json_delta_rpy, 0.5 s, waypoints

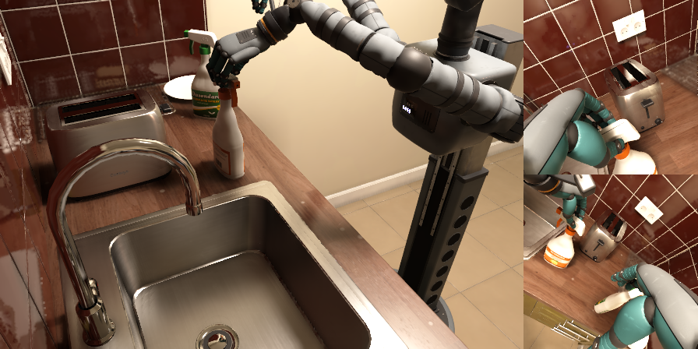R 322 -344 355, 0 0 -100, 100 0 0, 96, tips 15 -12 123, 21 106 124, 4 106 125, -13 107 122, -28 104 102. L 545 -190 264, 18 -34 -92, -98 2 -20, 17, tips 17 -30 124, 19 -64 126, 4 -61 125, -12 -58 122, -27 -59 109. Camera 866 667 653, -35 -73 -59, -90 44 0

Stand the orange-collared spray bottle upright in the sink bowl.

{"right": {"position": {"x": -0.8, "y": -0.2, "z": 0.2}, "rotation": {"roll": -0.1, "pitch": -0.1, "yaw": 0.0}}, "left": {"position": {"x": 15.0, "y": 55.6, "z": 47.8}, "rotation": {"roll": -0.1, "pitch": -0.2, "yaw": 0.0}, "grip": 0.03, "thumb": {"thumb_x": -2.0, "thumb_y": -23.5, "thumb_z": -8.8}, "index": {"index_x": 1.6, "index_y": 16.7, "index_z": -5.4}, "middle": {"middle_x": 0.3, "middle_y": 4.8, "middle_z": -1.8}, "ring": {"ring_x": -0.1, "ring_y": 3.2, "ring_z": -1.4}, "little": {"little_x": 0.4, "little_y": 1.1, "little_z": -0.4}}}
